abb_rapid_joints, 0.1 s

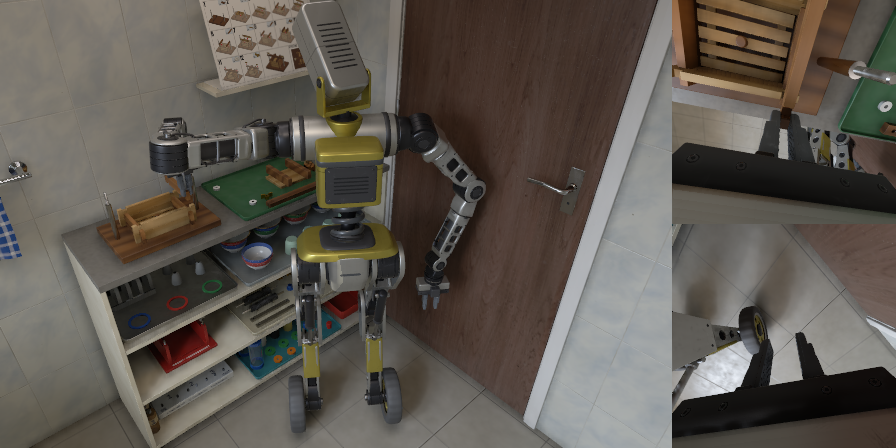R joints 16 45 -112 69 0 -23 106, 80 -330 466, 0 0 -100, 0 -100 0, 30. L joints 74 136 -82 132 97 -80 30, 139 481 968, 0 0 -100, 56 -83 0, 11. Torso joints 413. Base. Camera -1273 161 1743, 83 -9 -55, -11 -99 0
T_ROB_R: MoveAbsJ [16.0,44.7,-112.2,69.3,-0.3,-22.5,105.9], vmax, fine, tool0;
T_ROB_R: g_MoveTo 30.1;
T_ROB_L: MoveAbsJ [74.4,136.3,-82.2,132.1,96.5,-80.2,29.8], vmax, fine, tool0;
T_ROB_L: g_MoveTo 11.2;
Set_torso [412.6];
Set_base [0.0,0.0,0.0];

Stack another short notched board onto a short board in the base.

T_ROB_L: MoveAbsJ [74.5,136.2,-85.7,132.6,94.0,-77.6,30.6], vmax, fine, tool0;
T_ROB_L: g_MoveTo 0.0;
